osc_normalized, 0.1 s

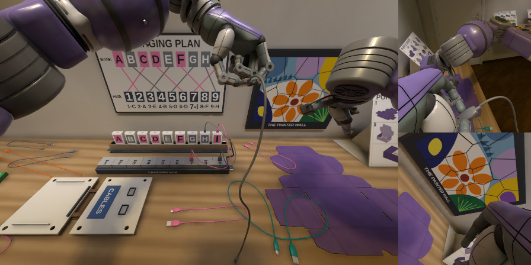R 530 -387 252, -8 -60 -79, 96 -26 11, 13, tips 15 27 125, 15 66 125, 6 43 75, -10 40 66. L 455 -78 370, -49 -5 -87, -9 100 0, 4, tips 18 -34 106, 19 -60 108, 6 -45 63, -10 -43 56. Base. Head 0 33. Camera 199 0 442, 84 0 -54, 0 -100 0

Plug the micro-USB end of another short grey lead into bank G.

[0.000, 0.000, 0.000, 0.000, 0.000, 0.000, 0.72, 0.000, 0.000, 0.000, 0.000, 0.000, 0.000, 0.000, 0.000, 0.000, 0.000, 0.000, 0.000, 0.032, -0.013, 0.075, -0.018, 0.048, 0.157, 1.00, 0.000, 0.000, 0.000, 0.000, 0.000, 0.000, 0.000, 0.000, 0.000, 0.000, 0.000, 0.000, 0.000, 0.000, 0.000, 0.000, 0.000]
